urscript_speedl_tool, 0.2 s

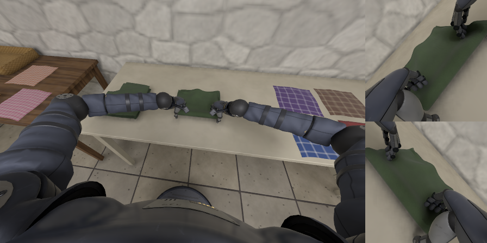R 191 564 439, -1 100 6, -21 -6 98, 67, tips 15 6 125, 21 88 126, 4 88 125, -12 89 122, -27 91 109. L -16 564 467, 2 100 5, -47 6 -88, 67, tips 15 -6 124, 21 -88 126, 4 -88 125, -13 -89 122, -27 -90 109. Base. Head 8 55. Camera 1393, 0 82 57, 100 0 0

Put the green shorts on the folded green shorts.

speedl(in_tool([0.002, -0.002, 0.038, 0.00, 0.00, 0.00]), a=5) # right
rq_move(76) # right
set_thumb([0.000, 0.000, 0.000]) # right
set_index([0.000, 0.000, 0.000]) # right
set_middle([0.000, 0.000, 0.000]) # right
set_ring([0.000, 0.000, 0.000]) # right
set_little([0.000, 0.000, 0.000]) # right
speedl(in_tool([0.000, 0.004, 0.039, 0.00, 0.00, 0.00]), a=5) # left
rq_move(76) # left
set_thumb([0.000, 0.000, 0.000]) # left
set_index([0.000, 0.000, 0.000]) # left
set_middle([0.000, 0.000, 0.000]) # left
set_ring([0.000, 0.000, 0.000]) # left
set_little([0.000, 0.000, 0.000]) # left
set_base([0.000, 0.000, 0.00])
set_head([0.00, 0.00])
